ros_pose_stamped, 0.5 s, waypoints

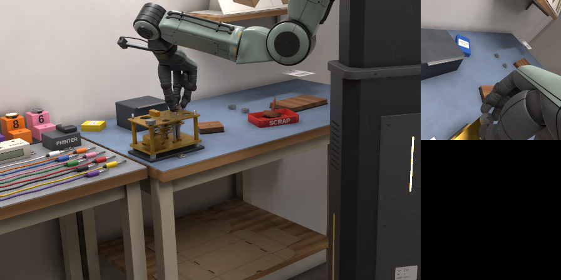R 414 384 112, 0 0 -100, 80 -60 0, 16, tips 19 37 149, 32 73 151, 7 73 149, -13 52 67. Base. Camera -1269 537 510, 95 -14 -29, -15 -99 -4
pose: {position: {x: 0.4140, y: 0.3839, z: 0.1124}, orientation: {x: 0.895, y: 0.446, z: 0.000, w: 0.001}}
gripper: {position: 0.0163}
thumb: {thumb_x: 0.0190, thumb_y: 0.0371, thumb_z: 0.1487}
index: {index_x: 0.0323, index_y: 0.0726, index_z: 0.1505}
middle: {middle_x: 0.0075, middle_y: 0.0726, middle_z: 0.1495}
ring: {ring_x: -0.0135, ring_y: 0.0516, ring_z: 0.0674}
base: {forward: 0.0000, left: 0.0000, turn_left: 0.000}

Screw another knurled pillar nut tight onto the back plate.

pose: {position: {x: 0.4136, y: 0.3829, z: 0.1122}, orientation: {x: 0.771, y: 0.637, z: 0.000, w: 0.001}}
gripper: {position: 0.0316}
thumb: {thumb_x: 0.0189, thumb_y: 0.0315, thumb_z: 0.1485}
index: {index_x: 0.0313, index_y: 0.0812, index_z: 0.1495}
middle: {middle_x: 0.0075, middle_y: 0.0817, middle_z: 0.1495}
ring: {ring_x: -0.0135, ring_y: 0.0482, ring_z: 0.0761}
base: {forward: -0.0002, left: 0.0000, turn_left: 0.001}
